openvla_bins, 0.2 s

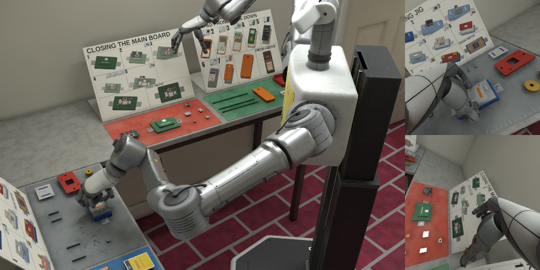R -50 -337 1947, -1 82 58, -100 -6 7, 104, tips 9 -10 133, 25 112 135, 7 113 135, -11 113 131. L -337 214 1540, -9 72 68, 87 -28 41, 23, tips 15 -22 122, 17 -77 124, 7 -47 73, -11 -44 65. Base. Camera 1096, 1 -81 -58

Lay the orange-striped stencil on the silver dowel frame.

128 128 128 128 128 128 255 128 128 128 128 128 128 128 128 128 128 128 128 128 128 128 128 128 128 53 128 131 129 128 124 129 128 128 131 128 128 130 128 128 128
